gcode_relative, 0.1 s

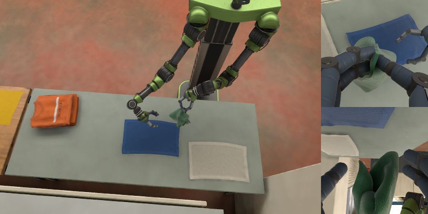R 580 -440 972, -4 81 -59, -99 -13 -11, 77, tips 0 -47 145, 12 47 147, -12 47 146. L 562 -260 1191, 57 -35 -74, -44 -89 9, 0, tips 0 7 142, 12 -7 143, -12 -9 145. Base. Camera 1185 -385 2599, -40 -2 -91, -8 100 2

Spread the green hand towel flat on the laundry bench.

T1 G91 G1 X-0.4 Y2.8 Z-0.1 A0.2 B0.2 C0.2 S75.5
T1 M100 (index) 0.0 -1.2 0.0
T2 G91 G1 X-2.1 Y-0.2 Z-0.4 A-0.3 B0.4 C-2.5 S0.0
